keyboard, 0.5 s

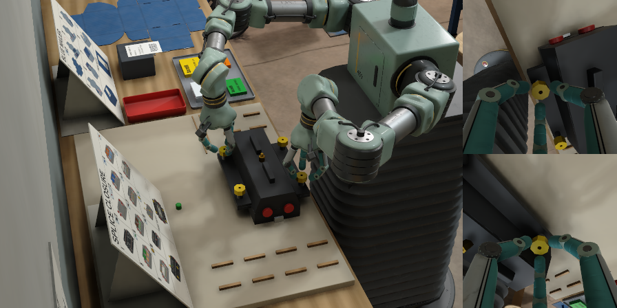R -50 1179 1505, 11 99 3, -54 3 84, 30, tips 0 -22 146, 20 12 146, -20 12 146. L 153 1176 1392, -11 99 -3, -89 -11 -44, 35, tips 0 26 147, 22 -13 146, -22 -12 147. Base. Camera 1291, -2 62 78, 100 2 0

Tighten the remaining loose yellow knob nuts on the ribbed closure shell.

R> d1 f7 w1 q2 x20 thumb 0 8 -3 index -10 -5 -4 middle 9 -5 -4 L> a2 f10 i5 q46 j2 x25 thumb 0 -9 -2 index -9 5 -3 middle 10 5 -3
